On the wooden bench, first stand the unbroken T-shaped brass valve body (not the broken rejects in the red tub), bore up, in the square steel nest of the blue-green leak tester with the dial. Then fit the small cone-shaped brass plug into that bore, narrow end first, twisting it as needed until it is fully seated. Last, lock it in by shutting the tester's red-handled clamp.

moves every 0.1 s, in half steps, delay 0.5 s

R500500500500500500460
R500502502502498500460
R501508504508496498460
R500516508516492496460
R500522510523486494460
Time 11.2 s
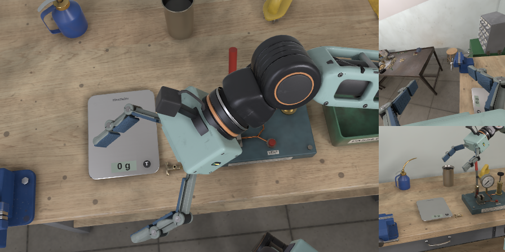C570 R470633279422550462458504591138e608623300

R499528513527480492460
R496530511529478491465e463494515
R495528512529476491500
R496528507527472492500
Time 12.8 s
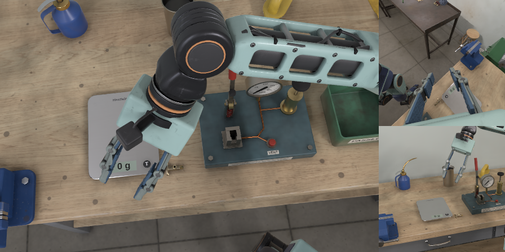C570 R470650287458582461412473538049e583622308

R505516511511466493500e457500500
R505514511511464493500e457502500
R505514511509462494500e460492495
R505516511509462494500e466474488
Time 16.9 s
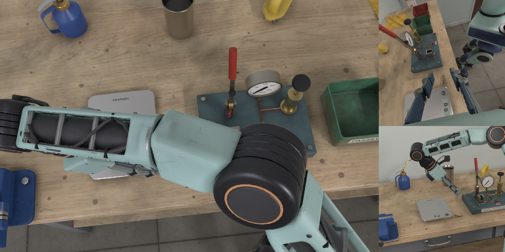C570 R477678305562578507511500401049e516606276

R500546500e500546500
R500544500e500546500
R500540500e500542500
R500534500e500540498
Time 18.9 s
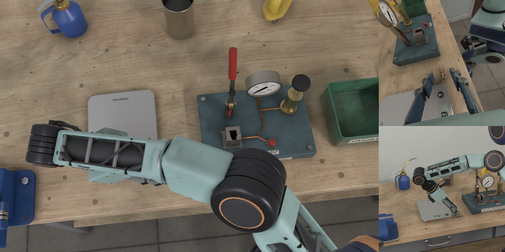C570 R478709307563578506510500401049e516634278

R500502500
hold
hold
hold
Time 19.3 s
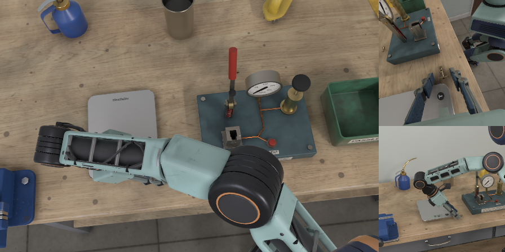C570 R479714308563578506509500400049e516636279

hold
R499502502500500500478
hold
hold
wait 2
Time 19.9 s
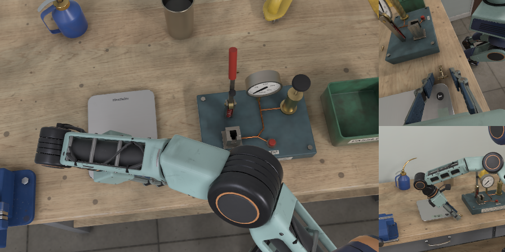C570 R479715307563578506509500400049e516636280

hold
R501502498500500500494
Re506512517
Re513520530
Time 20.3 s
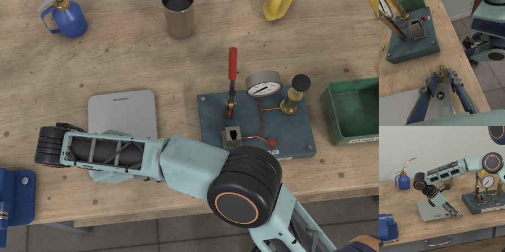C570 R479715308563578506509500400032e515636280

Re518530541
R500502502e516532539
Re512532534
Re512532532
R502492501e511520522
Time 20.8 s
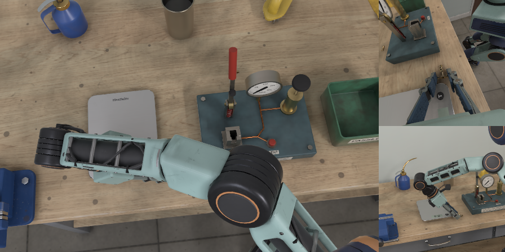C570 R479715307563578506509500400032e516636280

R505478503502502501500
R507468504510504506500
R507468504518504514500
R510470508526506521500
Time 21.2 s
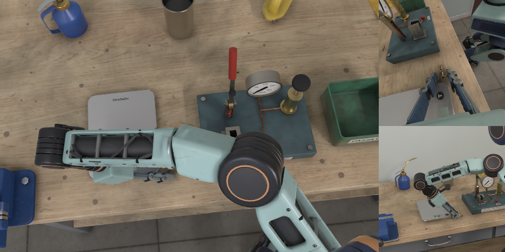C570 R479715308563578506509500400032e519642288

R513472509528508524500
R513474509526510525500
R515474511525512525500
R517474512525514525500e559450480
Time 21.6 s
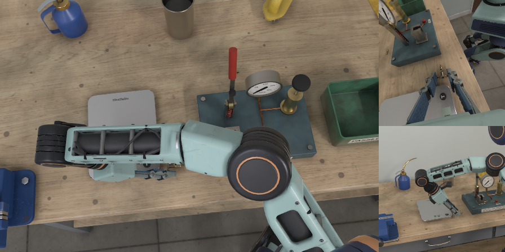C570 R479711308561579508508504400032e522642290

R518476514523514525500
R518478516523514525500
R520478514521514526500
R520478514521516526500
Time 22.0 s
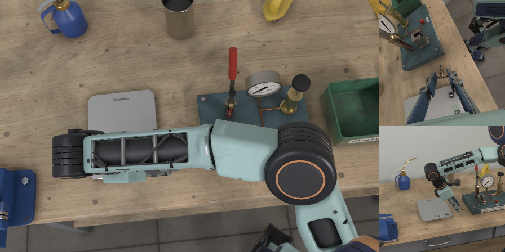C570 R482705310548585521501524403032e534629286

R522478515519516526500
R522480515519518526500
R523480517517518529500e549464447
R523478517517520529500e546466442
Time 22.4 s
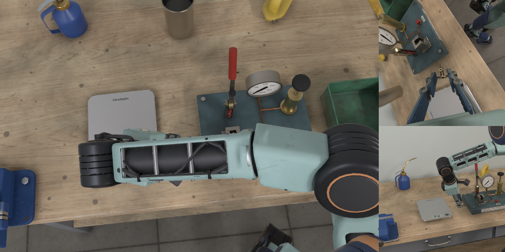C570 R486700313532588534483541411032e546618281

R525478517517520527500e537468433
R524480515515520527500
R527480516513520528500
R525480517512520526500
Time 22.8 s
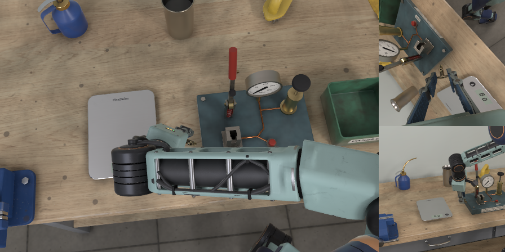C570 R490696316521588543465548419032e558608270

R522482515512520524500e509482428
R522484513509518522500e526492463
R528484514508520525500e556502503
R532478513510522526500e575508519
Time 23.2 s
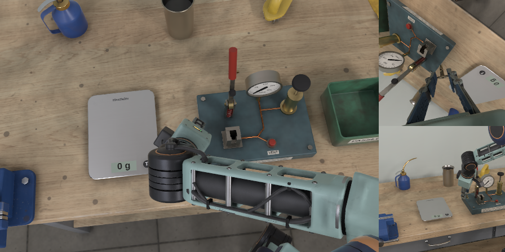C570 R496691320508585552442546433032e567601256

R532476507511524528500
R532480496508524527500
R532486486508524527500
R532492478508526527500
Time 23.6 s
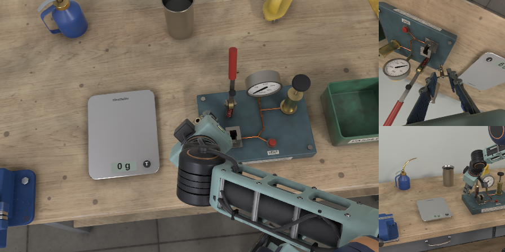C570 R501687324500581558425539446032e570597242

R533498476508526525500
R532502478506526523500
R529504485503522520500
R524506490504518516500
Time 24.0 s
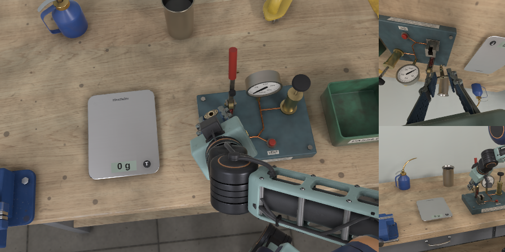C570 R508683324494576564410524463032e586600245

R517506494502512510500
R511504495501508506500
R506504499501506504500
R502502500
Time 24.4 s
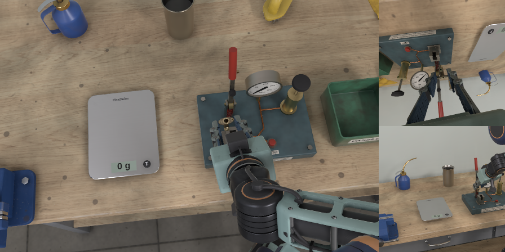C570 R515683319493571570402508482032e597603243

R500502500
hold
hold
hold
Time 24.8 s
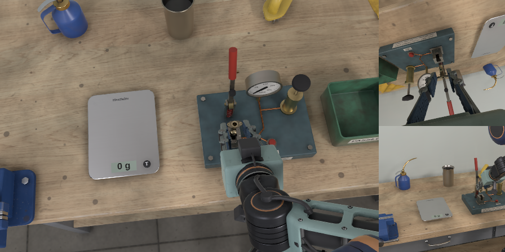C570 R519684318493569572400501490032e601604242

hold
R502508500502498500500
R502516500503496497500
R502522501505494495500
R500526502505496495500
R500530500
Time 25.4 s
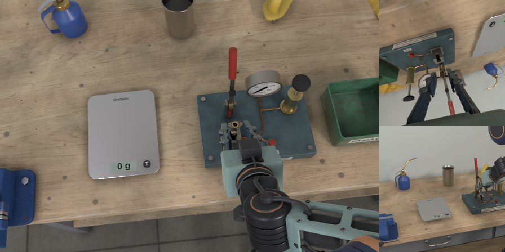C570 R519684318494569572400500491032e601604242

R500530500
R502532500
R500532500
R500526498500498500500
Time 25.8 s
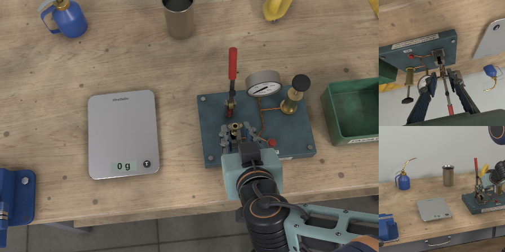C570 R519688318493567574401503488032e600603242

R501526498
R502530500
R501516504
R502508500
